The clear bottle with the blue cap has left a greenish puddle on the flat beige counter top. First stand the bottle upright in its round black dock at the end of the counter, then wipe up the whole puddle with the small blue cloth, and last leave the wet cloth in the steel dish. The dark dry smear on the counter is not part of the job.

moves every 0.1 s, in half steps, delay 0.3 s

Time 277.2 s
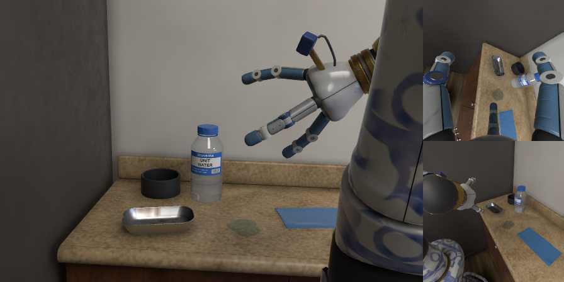C514 R518529393421552533533490594142t500418647i571541647m429541647e532468304

hold
R498502511497504499500
R492506532495512498500
R489510557492522494500t500503501i497498501m503498501
R485512576488528491500t500508503i490494504m510494504
R483514583486532490500t500502501i498499501m502499501
R482516587486534490500t500508502i490494503m510494503
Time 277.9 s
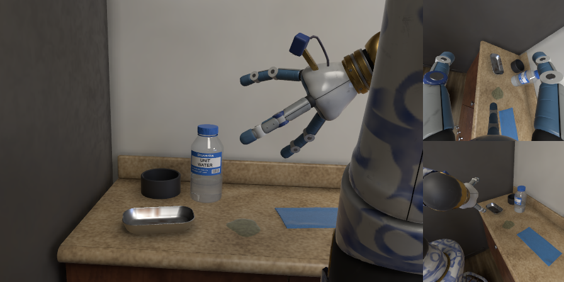C514 R518530398424554536538492592142t500418647i571541647m429541647e532468306

R481514590486536490500t500498498i503502498m497502498
R481514590488536490500t500504500i494497501m506497501
R481514590488536491500t500513502i483490502m517490502
R483516589488536491500t500501499i501501499m499501499
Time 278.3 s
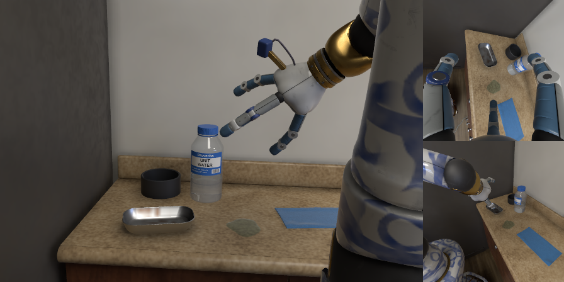C514 R514534418440565546560499580129t500426649i562536650m438536650e534466315

R481516590486536490500t500504500i497498500m503498500
R481514590486534490500t500492497i512507496m488507496
R481514590488534490500i507504497m493504497
R480514592490536489500t500496498i505503497m495503497
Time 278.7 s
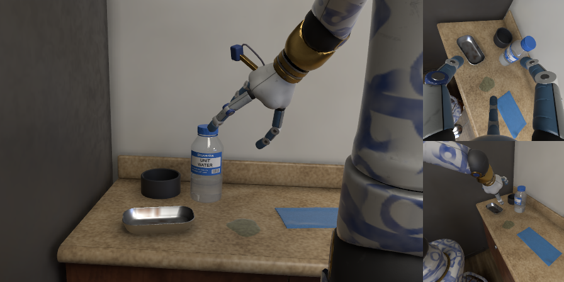C514 R511538438457574551578503562120t500430648i558534650m442534650e537465328

R479512590490536491500
R480512588488534491500t500501500
R486512573491528493500
R490510555495520493500
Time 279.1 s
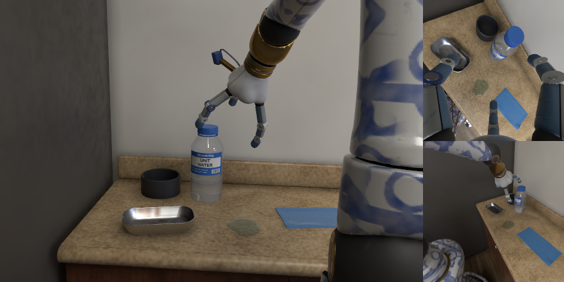C514 R507541457475582552591502541131t500426647i563537647m437537647e540468348

R496504529499512496500
R498500511499506498500
R501500502
hold
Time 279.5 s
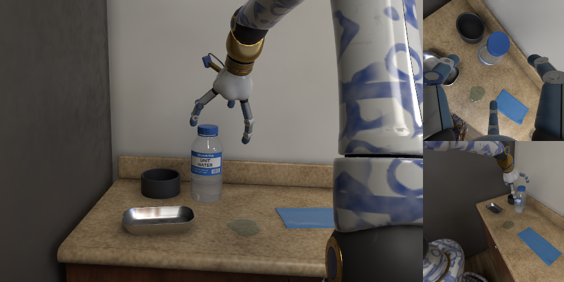C514 R505543469485586550596501527131t500427647i564537647m436537647e537472360

hold
R498508507502500499500
R494522519503500501500
R490540531504500501500
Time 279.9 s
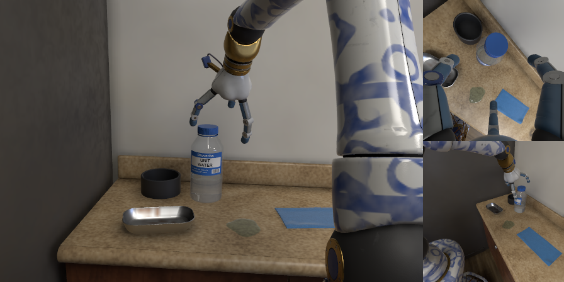C514 R505543469487586550597500526131t500427647i564537647m436537647e536473362

R488554543504500501500
R486564545504500501500
R486568545
R489564540503500501500
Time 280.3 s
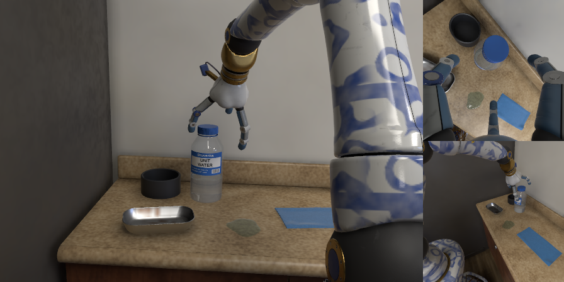C514 R503551476486585551597500526131t500427647i564537647m436537647e535477369

R489556536
R493544528e499528534
R495532521
R498518511
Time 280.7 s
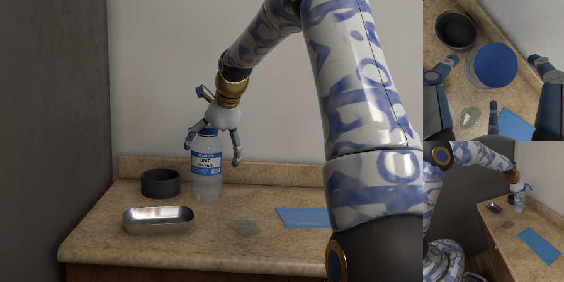C514 R500565485486584552597500526131t500427647i564537647m436537647e532484379

hold
R500500500
Ri499500500m501500500
Rt500505500i496497500m504497500
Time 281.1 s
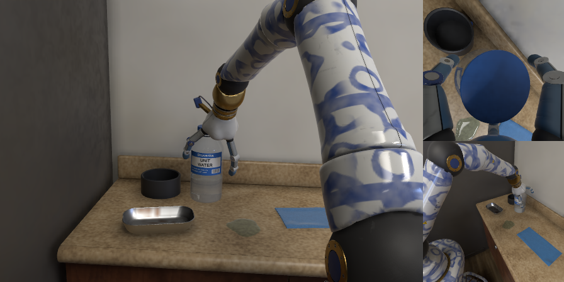C514 R500570488486584553597500526131t500427647i564537647m436537647e532487383

Rm504497500
Ri496497500m504497500
Rt500502500i496498500m504498500
Ri495498500m505498500
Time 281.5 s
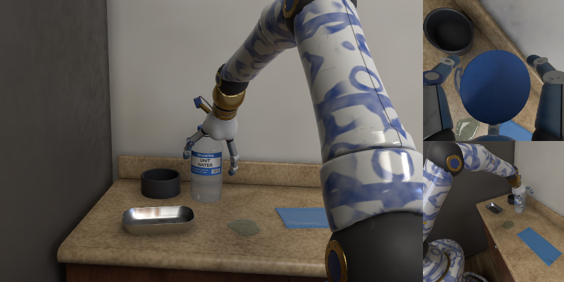C514 R500570488486584553597500526125t500429647i561535647m439535647e532487383

Rt500502500i495498500m505498500
Rt500503500i495498500m505497500
Rt500504500i496497500m504497500
Rt500499500i496497500m505497500
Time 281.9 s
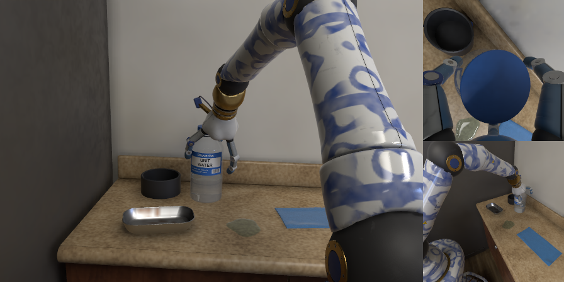C514 R500570488486584553597500526114t500433647i555532647m445532646e532487383

Ri496497500m505497500
Ri495497500m505497500
Ri495497500m505497500
Ri495497500m505497500
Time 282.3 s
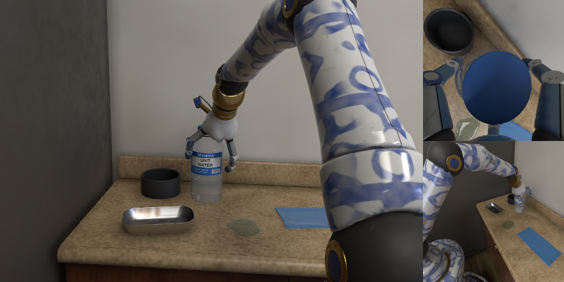C514 R500570488486584553597500526106t500433647i551529646m450529646e532487383

Ri495497500m505497500
Ri495498500m505497500
Ri495498500m505497500
Ri496498500m504498500
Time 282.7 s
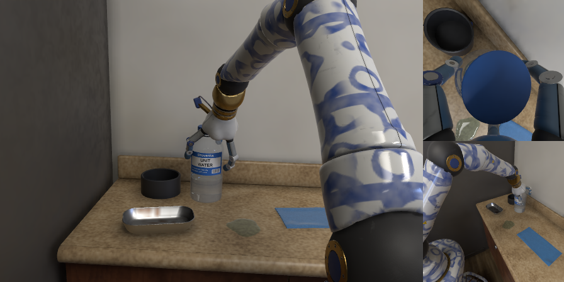C514 R500570488486584553597500526099t500432647i546526646m455526646e532487383

Ri496497500m504498500
Ri496497500m504498500
Ri496497500m500499500
Ri496498500m499500500
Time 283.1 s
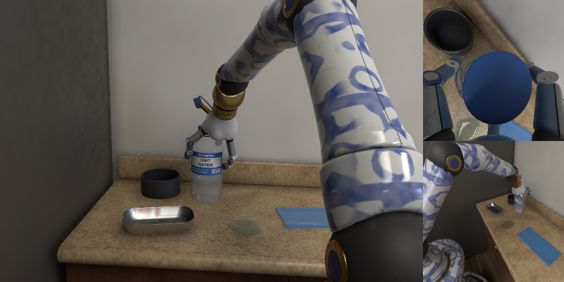C514 R500570488486584553597500526091t500432647i540523646m460523646e532487383

Ri496498500
Ri496498500
Rt500514500i494496499m507496499
Rt500524500i484491496m518489496
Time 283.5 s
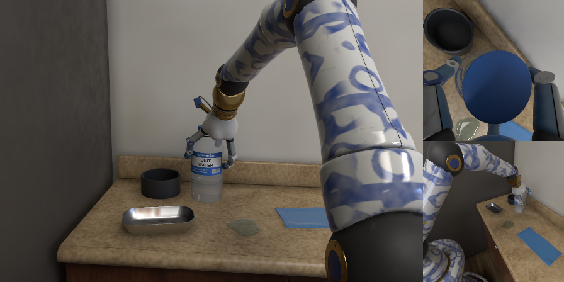C514 R500570488486584553597500526088t500431647i536521647m460523647e532487383

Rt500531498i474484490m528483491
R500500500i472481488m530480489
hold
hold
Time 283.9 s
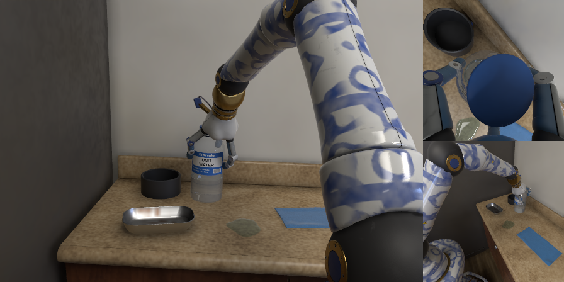C514 R500570488486584553597500526082t500438646i534522647m462524646e532487383

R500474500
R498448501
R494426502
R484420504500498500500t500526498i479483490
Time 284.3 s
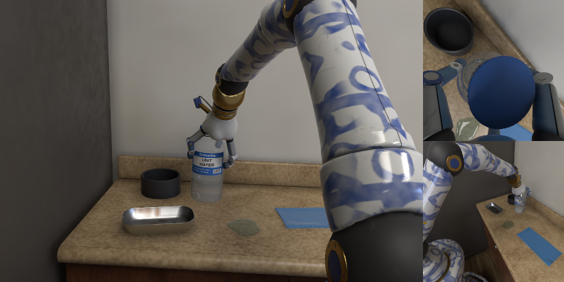C514 R500570487486584552597500526081t500439646i533522646m462524646e532487383

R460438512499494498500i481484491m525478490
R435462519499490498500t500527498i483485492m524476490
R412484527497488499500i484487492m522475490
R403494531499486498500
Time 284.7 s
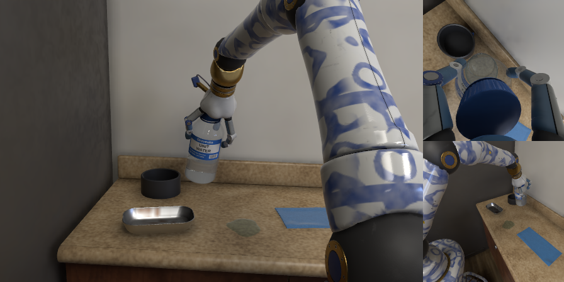C514 R497555489486584552596499527075t500439646i526519645m466527646e532485380

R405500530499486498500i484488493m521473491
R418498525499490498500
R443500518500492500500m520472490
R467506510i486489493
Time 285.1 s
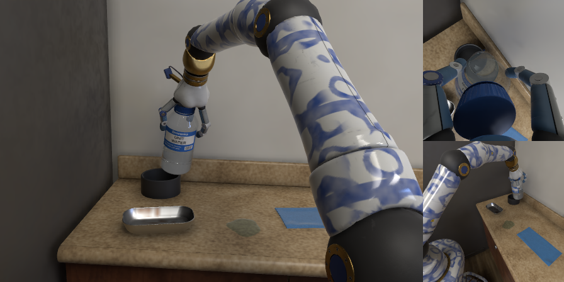C514 R475552495483586548593498537074t500439646i526518645m466527646e520498390

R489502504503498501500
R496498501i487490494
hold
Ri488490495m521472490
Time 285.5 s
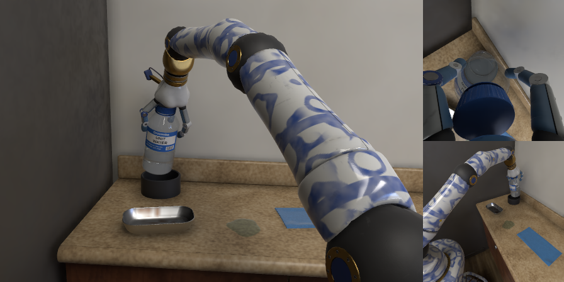C514 R467554498482586547591497540074t500439646i525518645m465526646e514507395

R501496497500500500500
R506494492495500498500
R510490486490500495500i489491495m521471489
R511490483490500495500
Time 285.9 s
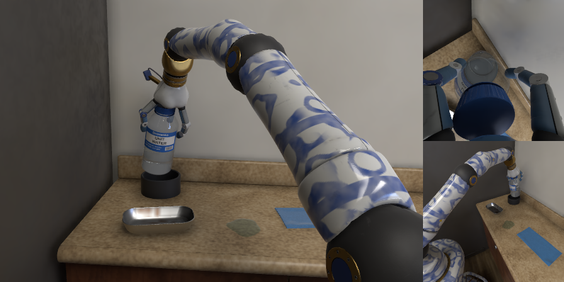C514 R467554498482586547591497541074t500439646i525518645m464526646e514507395

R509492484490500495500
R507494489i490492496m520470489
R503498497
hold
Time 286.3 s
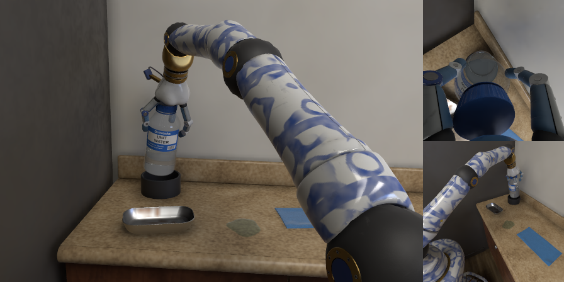C514 R469553495485589542591497541074t500439646i524518645m464525646e513509396

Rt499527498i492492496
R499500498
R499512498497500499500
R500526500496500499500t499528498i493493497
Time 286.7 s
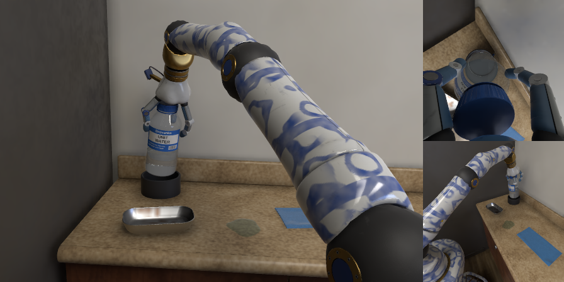C514 R469553494485590540591496541074t500438646i524518645m464525646e512511396

R497536503496500499500
R497536503
R497532503497500499500
R501524502497500497500t499521499i495494498m520479492
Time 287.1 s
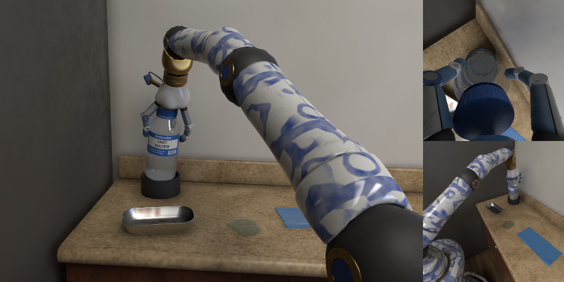C514 R469558494486591538591497541074t500438646i524518645m463525646e511514397

R500512500497500499500t500507501i498498500m506493499
R499502498t500499500i501500500m499500500
Rt500499500i501501500m498500500
Rt500498500m498500500
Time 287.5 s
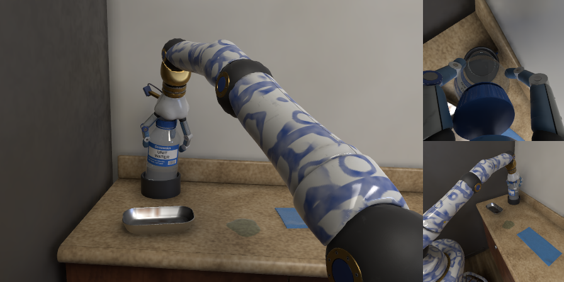C514 R469564495488592536591496541075t500438646i525518645m464525646e510517399

Rt500498500i502501500m498500500
Rt500496500i507503500m493502500
Rt500492500i519509501m487505500
Rt500489500i533516499m483507500
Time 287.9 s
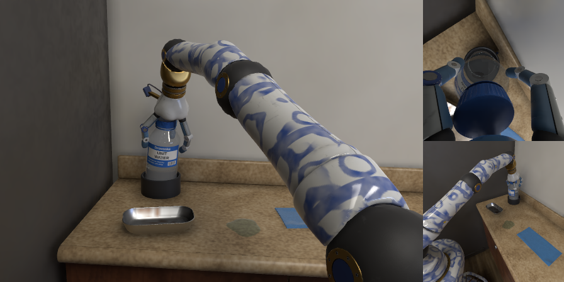C514 R468564495487592536591496541080t500435646i527519646m461526646e510518399

Rt500489501i539519496m482508500
Rt500492501i527514498m483508500
Rt500494501i514508500m485507500
Rt500496500i503502502
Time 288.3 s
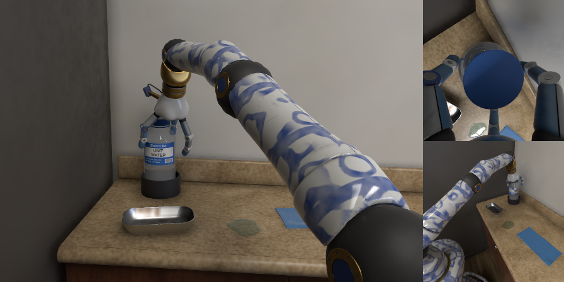C514 R469564495487592536591496541114t500425646i550530647m447532647e510518399

Rt500499500
Rt500501500
hold
hold
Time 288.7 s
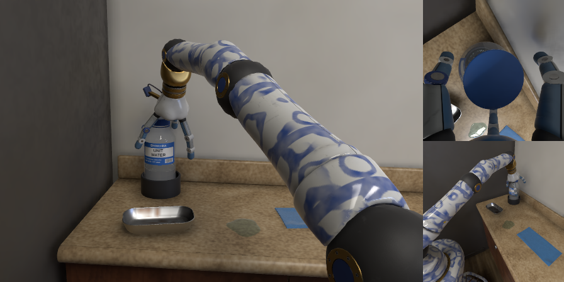C514 R469564495487592536591496541142t500417647i571541646m429540647e510518399

R499476490t500501500
R496452478
R503424467
R512412464
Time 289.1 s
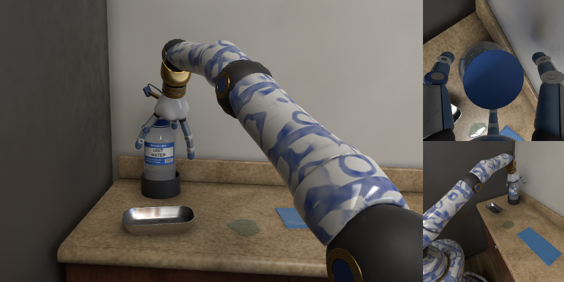C514 R469564495487592536591496541142t500418647i570541647m429540647e510518399

R524414461t500504501i494497502m505497502
R535426460499500498500t500502500i498499500m502500500
R554458461499498496500t500503501i495497502m504498502e550430461
R574490463496498495500t500509502i487492503m513493503
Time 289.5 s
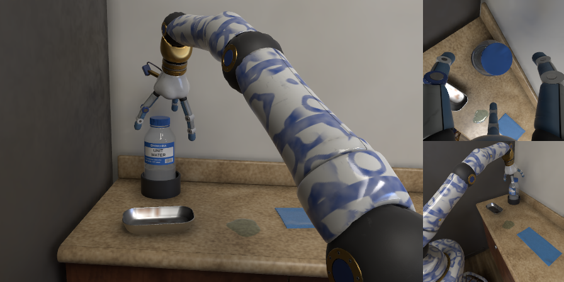C514 R471545487487592537591496541142t500420647i569540647m430540647e514503392

R588518466495496493500t500503499i498499499m502499499
R593534469495496493500i501500498
R597542469495496493500t500499498i503502497m497502497
R597542469495496493500t500503499i499499498m500500498
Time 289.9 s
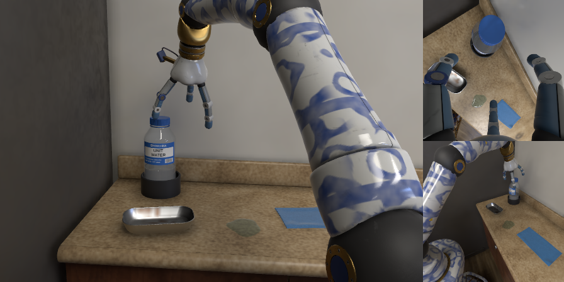C514 R485542479490593535590494543125t500427649i559534649m440535650e525488382

R595542470495496493500t500505500i497498499m503498499
R595544470495498491500t500506500i496498500m503498500
R595544470497498492500i496498500m504497500
R594542471497496492500i495497500m504497500
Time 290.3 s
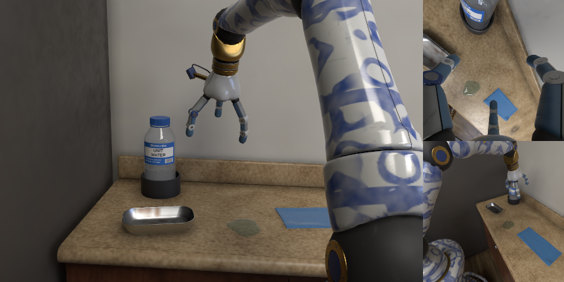C514 R504550473493594533589491545128t500428647i561535646m437536647e533482376

R595540470495496493500t500502500m504498500e536490483
R596542472495496493500t500504500i495497500m505498500
R596542472497496492500t500503500m505498500
R595542470497498492500t500505500i495497500m504497500
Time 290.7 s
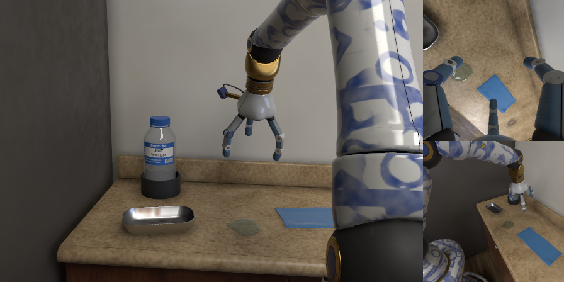C514 R527560465497595531587487548116t500433647i556532646m442533647e542477369

R595542470495498493500t500503500i496498500m504497500
R595542470495496493500t500505500i495497500m504497500
R592540471497496492500t500508500m505498500
R584536474497498492500t500503500i496498500m505498500
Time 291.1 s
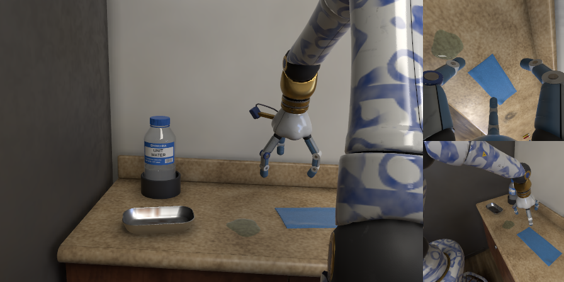C514 R545569460501596530585484550106t500438647i552530646m447531647e547476367

R565530481498498494500t500502500m504498500
R544520486499498496500t500501500
R523510492t500503500
Rt500501500i497498500m503498500
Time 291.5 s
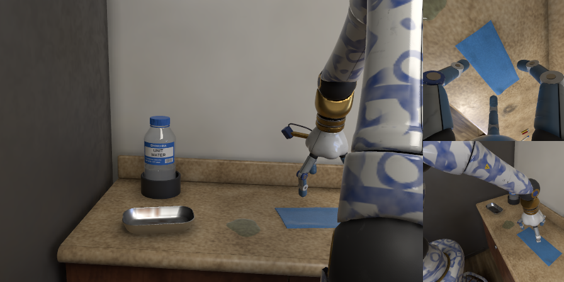C514 R565577454505596527583481553095t500444647i547527646m452528646e553476366

Rt500506500i490494500m510494500
Rt500501500i500500501m500499500
R500502500498500501500t500501500m497501500
R500512506492500501500i505503500m495503500
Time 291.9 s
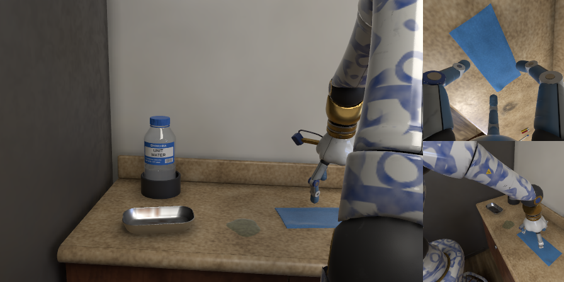C514 R569579452506596527582480553087t500446647i543525646m457525646e555477366

R503526514484500504500e519528540
R503542520476502504500e526546561
R506552523470502506500e524560572
R504552522472502506500
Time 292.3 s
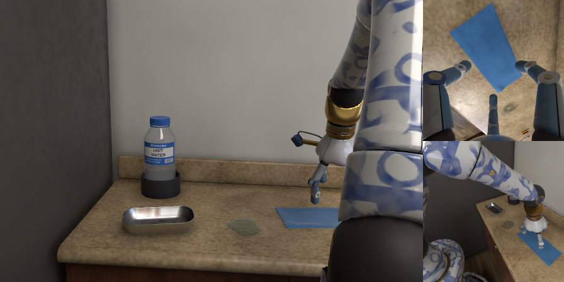C514 R569581453505597523582483554089t500447647i545526647m455526647e555478368

R504548516480500505500
R503542508491500503500
R501534502496500501500
R500520500
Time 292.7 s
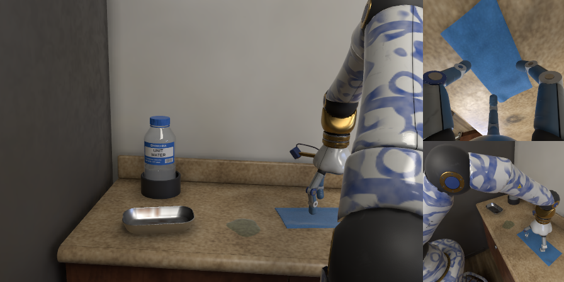C514 R570592457501600503583498555090t500447647i546527647m454526647e560490382

hold
hold
Rt500503500i497498500m503499500
Rt500505500i495497500m504498500
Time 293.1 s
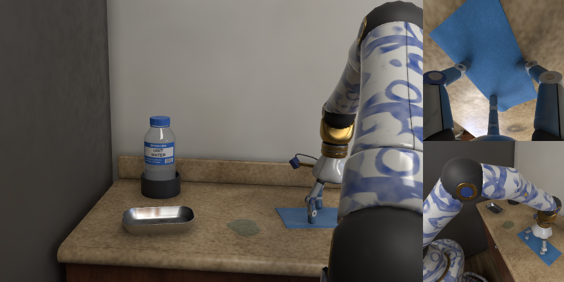C514 R570598458500600500583500555089t500447647i545526646m454526647e561495387

Rt500505500
Rt500505500i495497501m504497500
Rt500505500i496497501m504497500
Rt500505500i496497500m504497500
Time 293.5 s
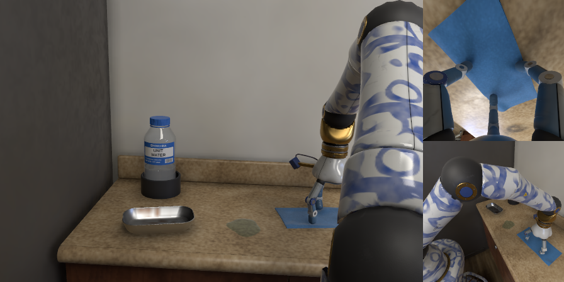C514 R570598458500600500583500555083t500451647i543525646m457525647e561495387

Rt500505500i496498500m504498500
Rt500505500i496498500m504498500
Rt500505500i496498500m504498500
Rt500505500i496498500m504498500
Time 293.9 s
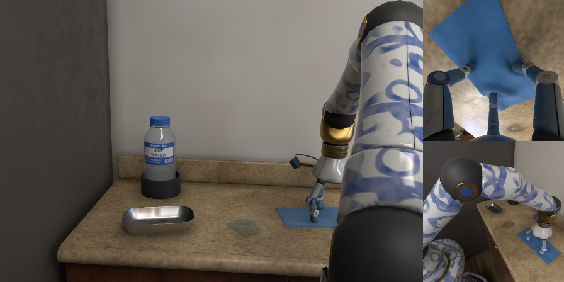C514 R570598458500600501583500555073t500457647i540523646m461522647e561495387

Rt500505500i496498500m504498500
Rt500505500i496498500m504498500
Rt500505500i496498500m504498500
Rt500505500i496498500m504498500
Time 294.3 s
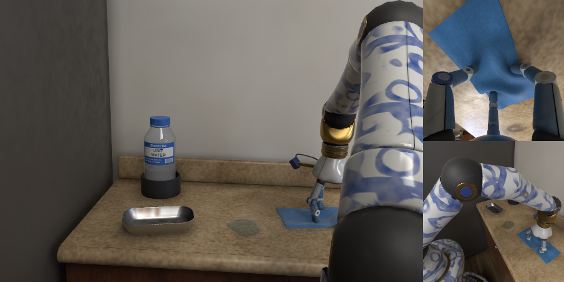C514 R570598458500600500583500555064t500463647i537521646m465520647e561495387

Rt500505500m504498500
Rt500505500i496498501m504498500
Rt500505500m504498500
Rt500505500i496498500m504498500
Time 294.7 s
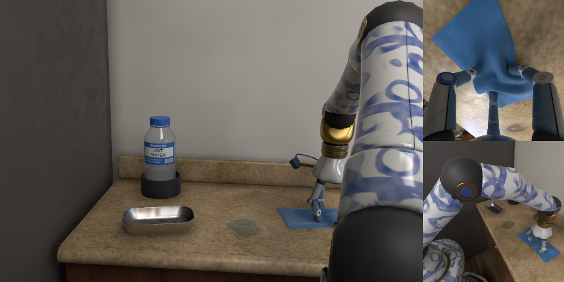C514 R570598458500600500583500555055t500469647i534519646m468518647e561495387

Rt500505500i496497500m504497500
Rt500505500i496497500m504497500
Rt500505500i496498500m504497500
Rt500505500i496498500m504498500
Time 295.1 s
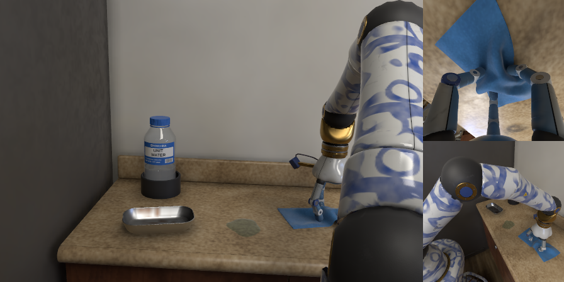C514 R570598458500600500583500555044t500476647i530517646m473516647e561495387

Rt500505500i496498500m504498500
Rt500505500m504498500
Rt500505500i497498500m504498500
Rt500505500i497498501m504498500
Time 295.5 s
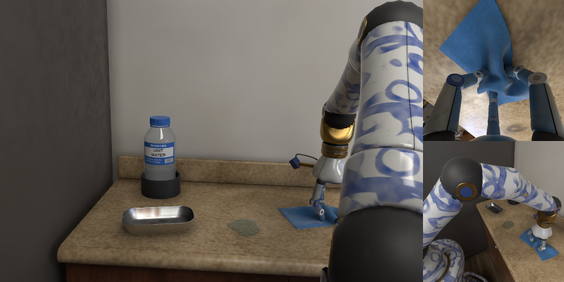C514 R570598458500600500583500555033t500482647i526515646m478513647e561495387

Rt500505500i497498501m504498500
Rt500505500i496498500m504498500
Rt500505500i496497500m504498500
Rt500506500i496497500m504497500
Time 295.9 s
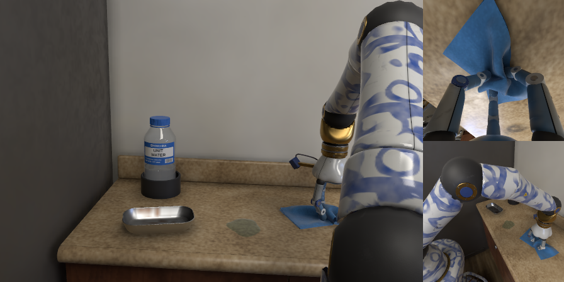C514 R570598458500600500583500555024t500487647i523513646m481511647e561495387

Rt500505500i496498500m504497500
Rt500506500i496498500m505497500
Rt500506499i496498500m505497499
Rt500505499i496497500m506497499
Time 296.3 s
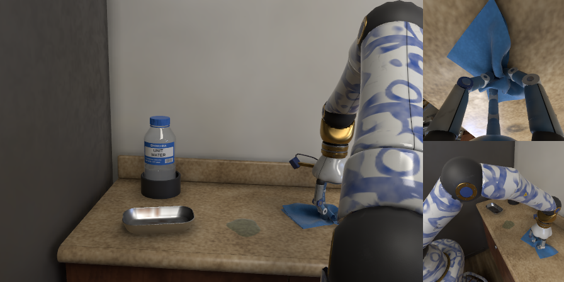C514 R570597458500600500583500555012t500494647i518510646m486508647e561495387

Rt500501499i496497500m502498499
Ri496497500
Ri495497500
Ri495497500
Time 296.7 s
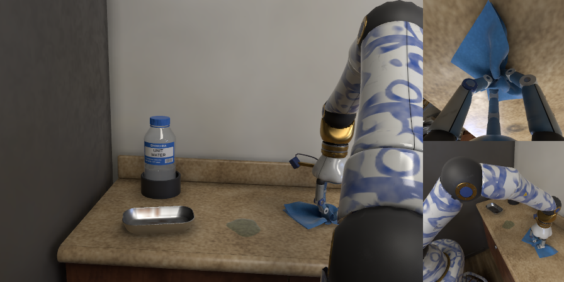C514 R570597458500600500583500555008t500497648i515509647m487508648e561495387

Rt500503499i498499499m503498499
Rt500515491i483491489m519489489
Rt500527482i470483476m532482475
Rt500533473i462478464m539477462
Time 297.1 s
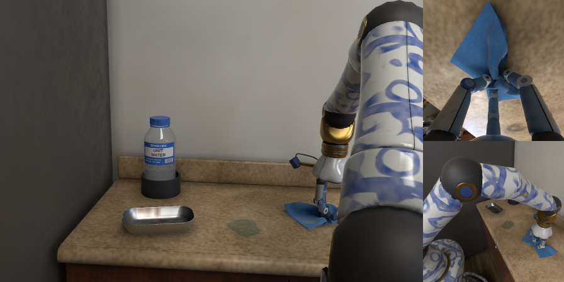C514 R570597458500600500583500555007t500495648i513507648m487507648e561495387

hold
Rm538477463
Rt500532474
hold
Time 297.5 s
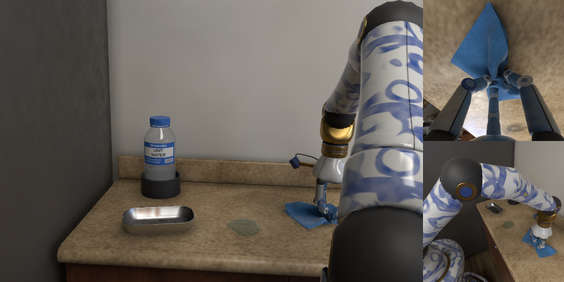C514 R570597458500600500583500555004t500497647i511507646m489507647e561495387

hold
hold
hold
hold
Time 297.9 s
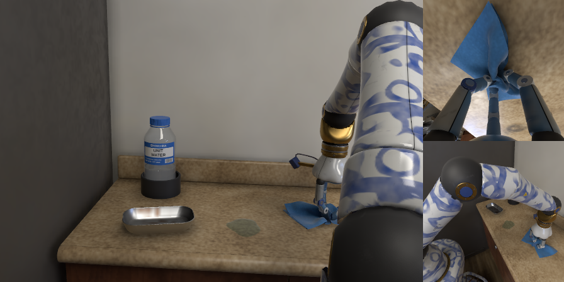C514 R570597458500600500583500555004t500497647i511507646m489507647e561495387

hold
hold
R497500499
R491480499
